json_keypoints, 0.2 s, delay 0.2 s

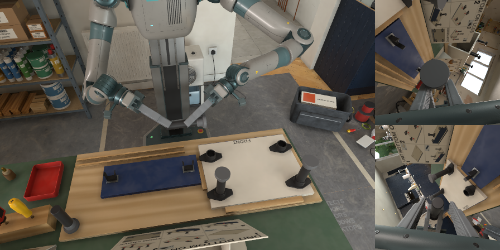R 620 -45 1122, 47 78 -41, -64 -1 -77, 64. L 624 29 1119, 46 -80 -39, 64 0 77, 30. Base. Camera 1227 -32 1749, -68 7 -73, 13 99 -3
{"right": {"points": [563.6, -139.0, 1170.2, 647.2, -44.6, 1153.8, 592.9, -45.4, 1089.3]}, "left": {"points": [568.4, 125.1, 1165.0, 639.8, 29.1, 1138.1, 607.6, 29.2, 1099.3]}, "base": [0.0, 0.0, 0.000]}

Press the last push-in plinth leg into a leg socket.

{"right": {"points": [577.5, -194.3, 1180.2, 657.7, -100.3, 1149.8, 607.5, -116.5, 1084.2]}, "left": {"points": [570.7, 183.7, 1169.3, 629.6, 94.8, 1113.4, 617.6, 98.9, 1097.9]}}
